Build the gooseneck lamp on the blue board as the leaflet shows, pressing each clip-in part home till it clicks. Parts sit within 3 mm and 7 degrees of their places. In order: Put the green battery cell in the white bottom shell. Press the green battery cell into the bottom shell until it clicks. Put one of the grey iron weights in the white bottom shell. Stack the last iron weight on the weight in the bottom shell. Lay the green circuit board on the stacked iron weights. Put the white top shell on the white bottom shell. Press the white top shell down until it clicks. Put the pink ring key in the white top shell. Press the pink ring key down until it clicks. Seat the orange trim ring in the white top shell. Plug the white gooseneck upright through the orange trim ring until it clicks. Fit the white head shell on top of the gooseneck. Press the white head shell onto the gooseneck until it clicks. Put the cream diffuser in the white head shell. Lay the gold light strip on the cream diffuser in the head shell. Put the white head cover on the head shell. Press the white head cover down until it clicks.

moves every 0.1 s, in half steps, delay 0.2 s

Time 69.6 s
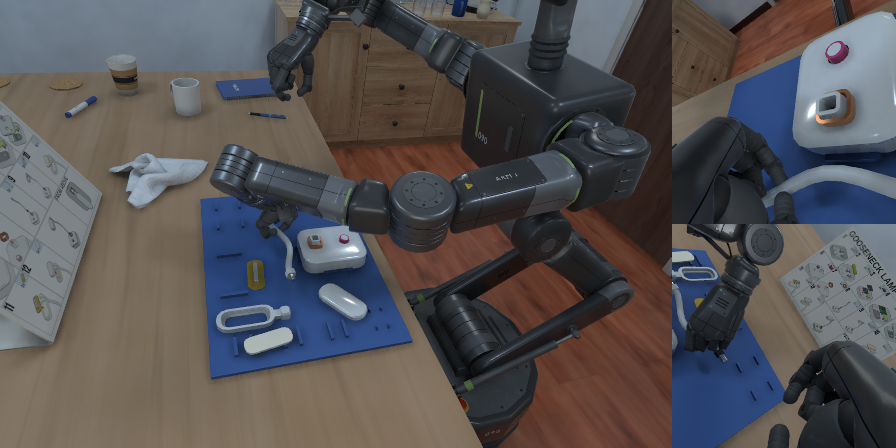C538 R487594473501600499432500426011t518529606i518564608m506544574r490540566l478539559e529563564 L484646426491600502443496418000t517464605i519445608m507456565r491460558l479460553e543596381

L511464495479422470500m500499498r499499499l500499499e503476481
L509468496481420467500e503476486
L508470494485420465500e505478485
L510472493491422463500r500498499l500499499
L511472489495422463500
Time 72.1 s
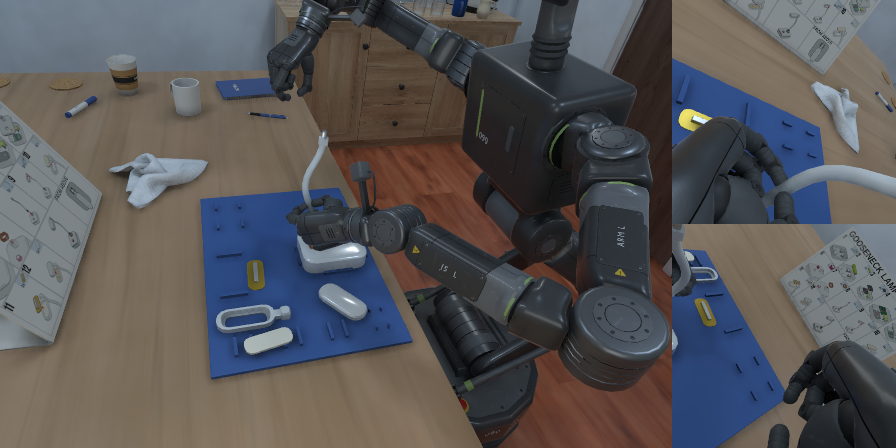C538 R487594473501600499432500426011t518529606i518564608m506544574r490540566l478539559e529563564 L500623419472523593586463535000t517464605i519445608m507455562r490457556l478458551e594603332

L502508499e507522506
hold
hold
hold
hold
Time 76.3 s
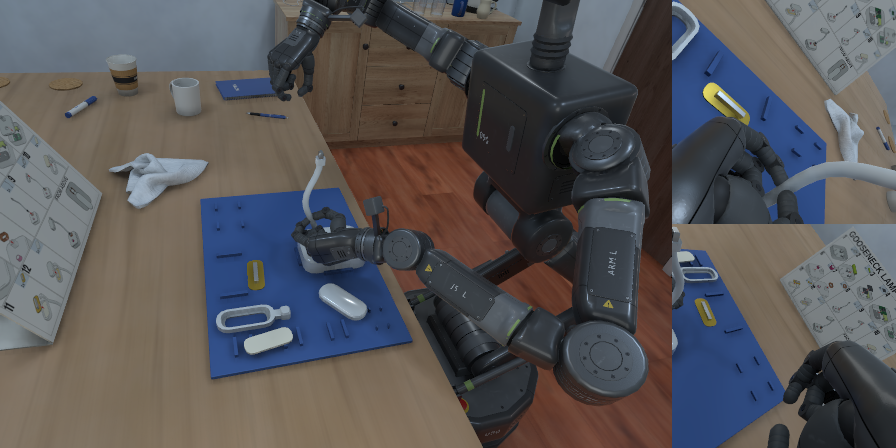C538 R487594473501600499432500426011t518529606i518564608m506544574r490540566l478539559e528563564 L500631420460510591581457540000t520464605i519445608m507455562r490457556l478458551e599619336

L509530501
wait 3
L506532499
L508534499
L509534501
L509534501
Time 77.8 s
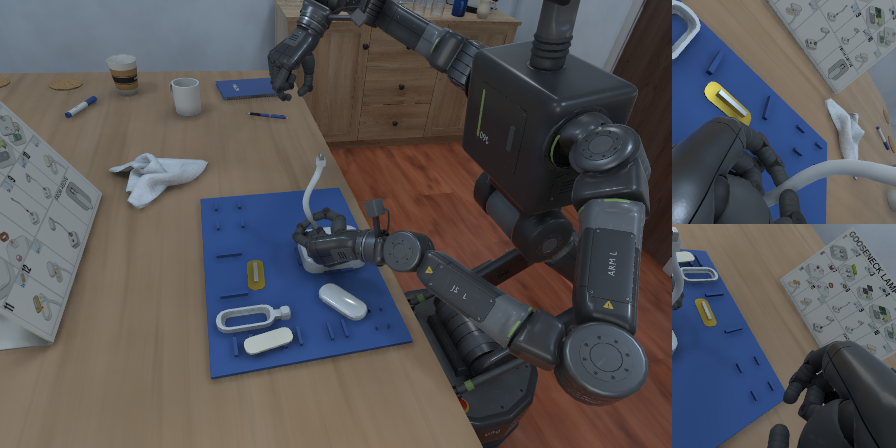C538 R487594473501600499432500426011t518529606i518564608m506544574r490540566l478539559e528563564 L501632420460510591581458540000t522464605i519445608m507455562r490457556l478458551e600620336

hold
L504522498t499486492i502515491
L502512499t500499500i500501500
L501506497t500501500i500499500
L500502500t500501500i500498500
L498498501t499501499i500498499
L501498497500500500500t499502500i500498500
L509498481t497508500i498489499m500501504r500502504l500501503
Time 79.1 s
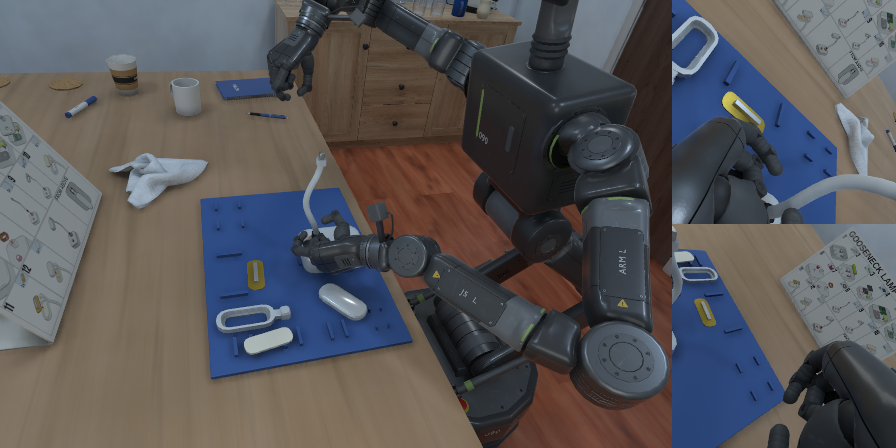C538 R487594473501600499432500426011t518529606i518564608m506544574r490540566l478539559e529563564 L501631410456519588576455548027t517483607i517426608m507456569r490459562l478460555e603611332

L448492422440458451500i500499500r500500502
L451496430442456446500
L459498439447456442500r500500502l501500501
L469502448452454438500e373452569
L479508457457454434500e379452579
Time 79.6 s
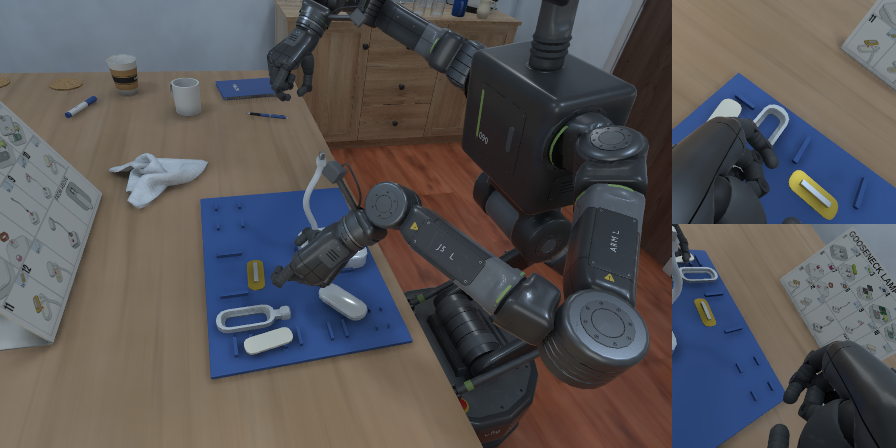C538 R487594473501600499432500426011t518529606i518564608m506544574r490540566l478539559e529563564 L490632389450570550538466586029t516484607i516423607m506456574r490459565l478460558e580600337

L490514465460456432500l500501501e388448589
L503524477467458432500e404444591
L516530487475460435500e418444589
L525540494481466445500e436460579
L528548499488474457500e456482564
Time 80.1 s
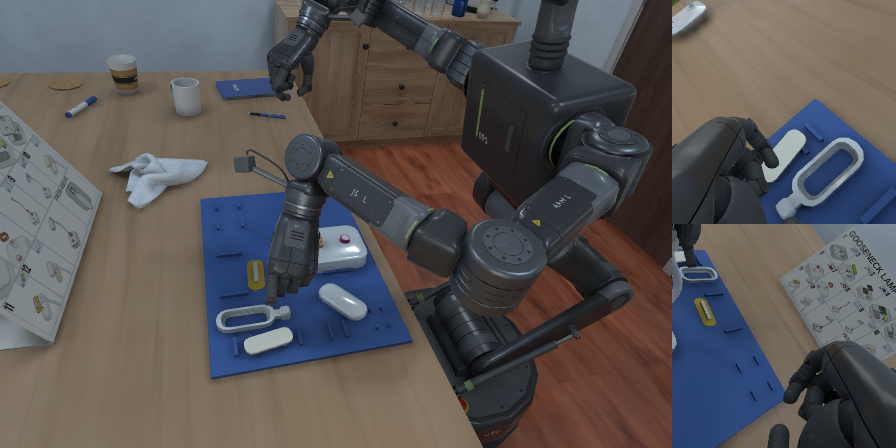C538 R487594473501600499432500426011t518529606i518564608m506544574r490540566l478539559e529563564 L488637378487599510491489599029t516484607i516423607m506456574r490459566l479461559e555587357

L522548501494484475500e473494544
L514540503497492488500e485498526
L507524501498496496500e491500515
L504510498
hold
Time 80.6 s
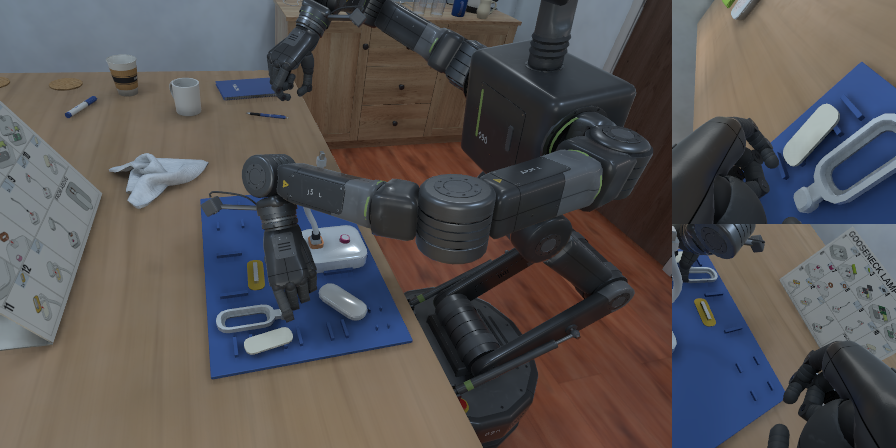C538 R487594473501600499432500426011t518529606i518564608m506544574r490540566l478539559e529563564 L493648378513599502473501596029t516484607i516423607m506456574r490459566l479461560e549585366

hold
hold
Rt499495500i499506499 L502506504502502504500t501495499i500505500
R502496499t498490501i498511499 L502516506502504506500e501498497
Rt498487504i498515503 L504524505t501495500i501505500e498498501
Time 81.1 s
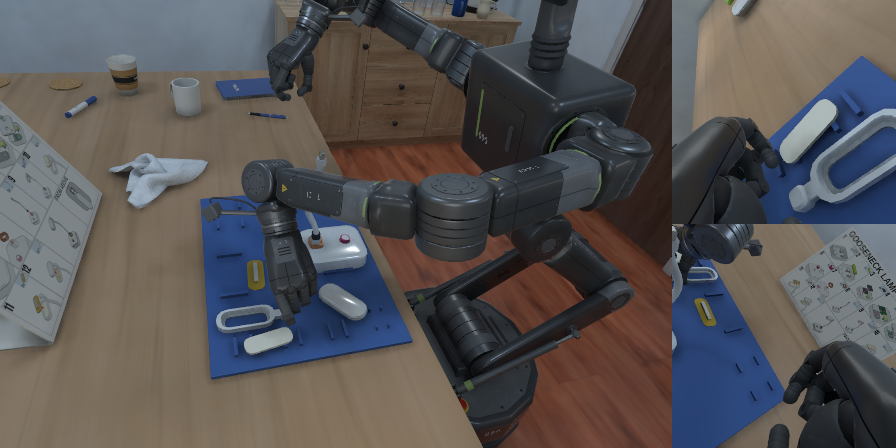C538 R487594473501600499432500426012t518528606i518566608m506544574r490540566l478539559e529563564 L493649378512599502473501596028t516483607i516423607m506456574r490459566l479461560e549585366

Rt498489504 L503522501i501505500e496498506
Ri499506503 L502520499t500498500i500505500
R504498498501502502500 L502514499i500505500
R511502500501514502500 Lt500498500i500505500
R520504502501528502500 L502502499t501497500i501505500
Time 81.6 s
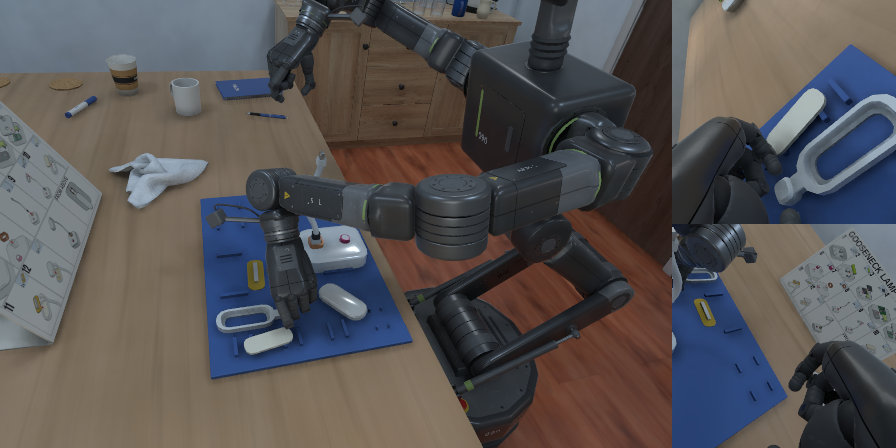C538 R487594473500600499432500427034t515513610i515581611m506544574r490540566l478539559e529563564 L494654379511599503474500597018t516477606i517432607m506456574r490459566l479461560e549585366

R535506505502546499500e506478498 Lt501496500i501505500
R546506506503562501500 Lt501496500i501505500
R557508506503576501500 Lt500496500i500505500
R561508505503584501500 Lt500497500i500505500
R562506502504590500500 Lt500497500i500505500
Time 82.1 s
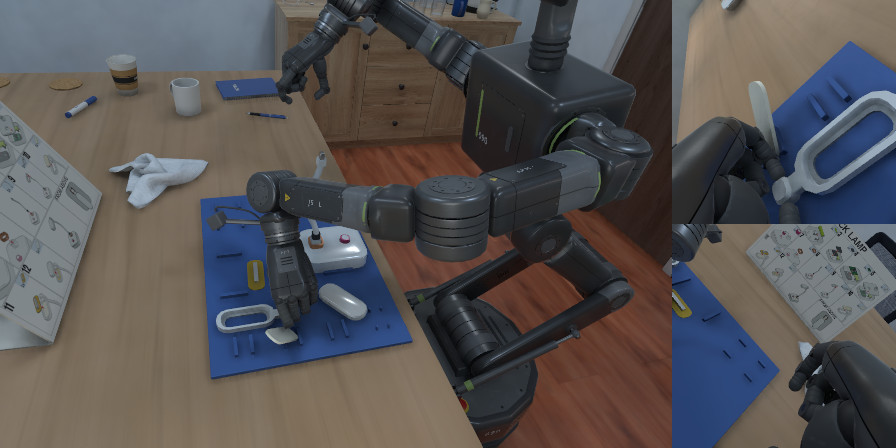C538 R495596475500600501409500459034t515513610i515581611m506544574r490540566l478539559e529558563 L494654379511599503474500597010t517472606i518438608m506457574r490459566l479461560e549585366

R561504500504590500500e475438420 Lt500499499i500502499
R560504498504590500500e486420406 L502496499t500495498i501505497m500500498r500500497l500499498
R559504497504590498500e510396400 L502490499m501500497l501500497
R557500495506592498500e527386395 L502476499t501497499i501504498r500500497l501499497e498478501
R554498494505592496500e541396396 L500460500498504501500m500500497r500500497l501499497e499462503
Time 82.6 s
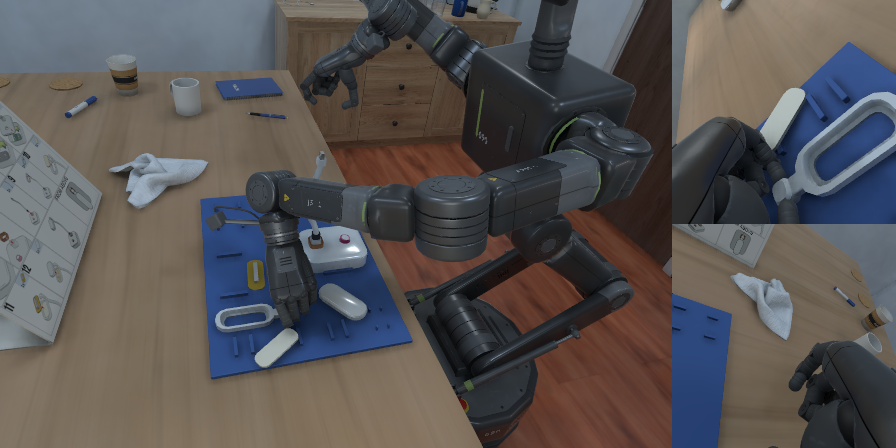C538 R509598475501600502405500531034t515513610i515581611m506544574r490540566l478539559e526541544 L493654379511599503474500597007t517470606i518439608m506457572r490459564l479461558e549585367

R551496493503590497500e531426404 L490438507499518503500i501505497m500500497r500500497e499448503
R548496490501590497500e518456419 L478422514500536500500t499498498m500500497r500500497l500500498e503446501
R545494489501590497500e507478430 L468406522500558500500m500500497r500500497l500500498e506440499
R544494486501590497500e504488442 L462404529500574500500e512438493
R541492485501588497500e504490453 L466406532501582502500m500500497r500499497l500499498e520438485
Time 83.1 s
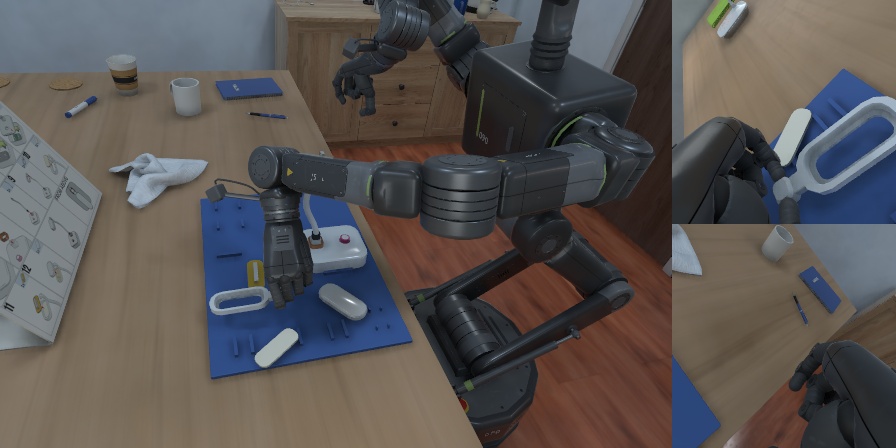C538 R521598473505600502453500588034t515513610i515581611m506544574r490540566l478539559e533524523 L490640381511599500495500600007t518470606i518439608m507457567r490459560l479460554e549573367

R539492484500588496500e504492464 L471414534501584502500e526446478
R535490481500588496500 L480418535499584503500
R534488477498588496500e495506487 L484424535501586502500t500499499m500499498r499499499l500499499
R530486474498590496500e495506498 L489428535501586502500
R527486476498588496500e501500506 L493432535501586502500t500498498i501506497r499499499
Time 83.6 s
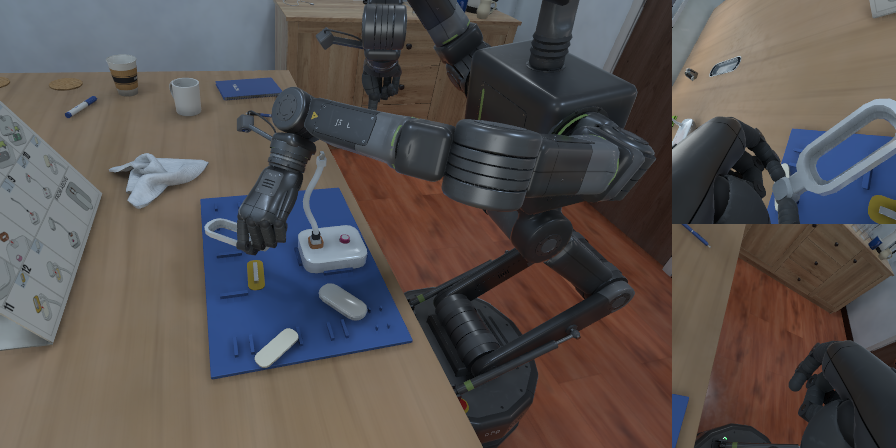C538 R530596469508600498525500597034t515513610i515581611m506544574r490540566l478539559e534523515 L483619389508600494561500579007t518470606i518439608m506456564r490458557l478459552e555560361

R523484473498588496500e501500513 L501434539501586502500t499497498i501507497m500499499r500499499
R522482469497590497500e494508527 L507434538501586502500t499499499i501505498
R518480466497590499500e482520540 L512440538503586501500
R515480463497588499500e484520544 L516442537502586499500t499498498i501506497
R511478460496588500500e489518546 L520446537500586500500t500496497i501507496
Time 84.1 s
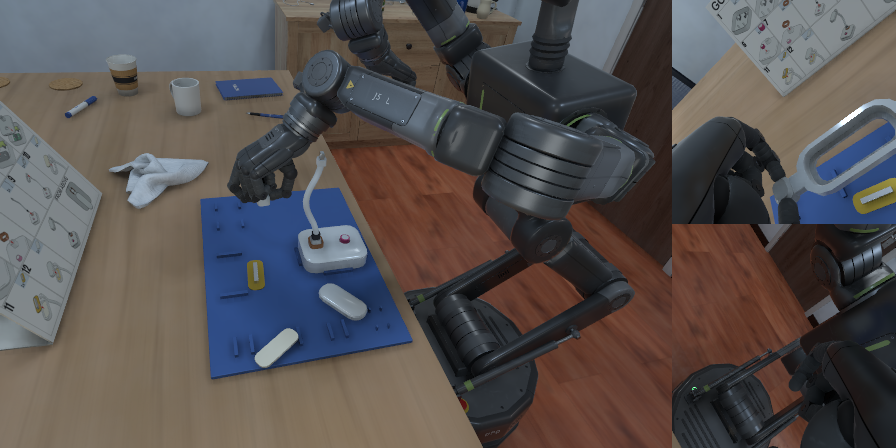C538 R535592461505599491584500554034t515513610i515581611m506544574r490540566l478539559e533524519 L482604397501600491598501519008t518470606i518439608m506455562r490457556l478458551e564556352

R508478457496590500500e502508545 L527448538500586500500t500495497i501508496
R505476455496590500500e504506544 L532450539503586501500t500494497i502509495
R501474452496588500500e507502538 L536454539503586501500t500493496i502511494
R497472447496588502500e508502534 L541458539502586499500
R491472443496590502500e515492524 L548464541500586500500
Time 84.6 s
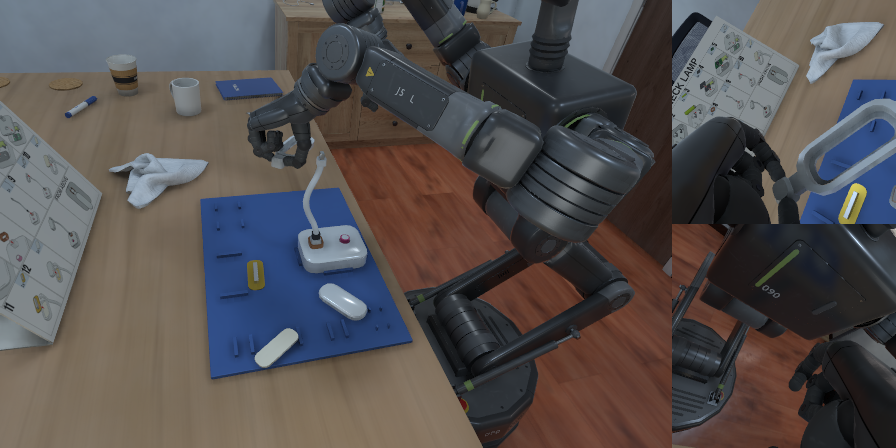C538 R536587450497599487599500483034t515513610i515581611m506544574r490540566l478539559e532526529 L488592406495600494587501450008t518469606i518439608m506455562r490457556l478458551e569558347

R485474439496590502500e518486512 L551472539500582500500
R481474434497588503500e522478500 L553480538500576500500
R477478431497584503500e523474484 L551498533502566499500
R471482432498578505500e522472471 L544510527502552499500
R470498439498568505500e520474461 L531526517499534498500
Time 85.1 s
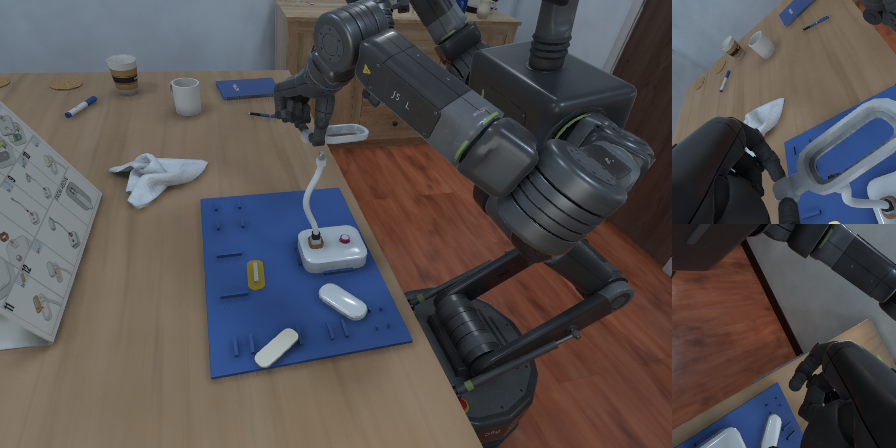C538 R532581435488599491562500421034t515513610i515581611m506544574r490540566l478539559e537522531 L499586416492600498539502408008t518469607i518439608m506455562r490457556l478458551e567563347

R473512446497554503500 L517528508499518498500t499496497i501508496
R482528468499532503500 L506520504t499499498i501505497l500500499
R492532486499514503500
R499524498501504502500
L501498502i501505498
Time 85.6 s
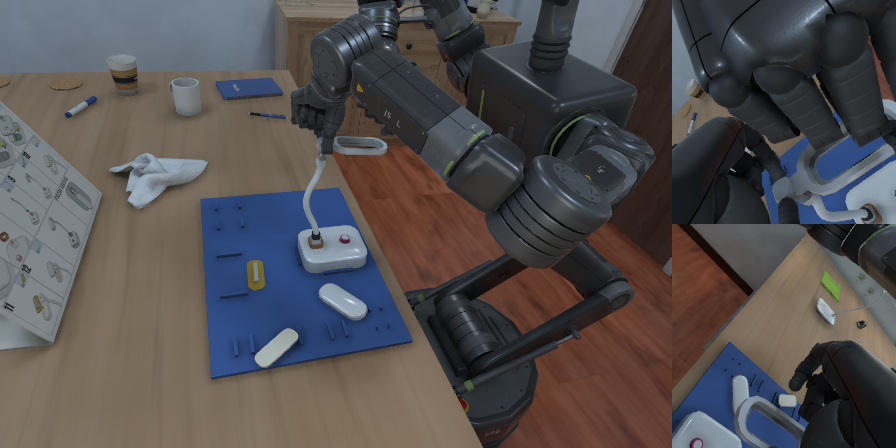C538 R526585424484599496527500404034t515513610i515581611m506544574r490540566l478539559e541517522 L504591418493600500523502403008t518470606i518439608m506455562r490457556l478458551e566567347

hold
hold
hold
hold
hold
R502498504 L502498504
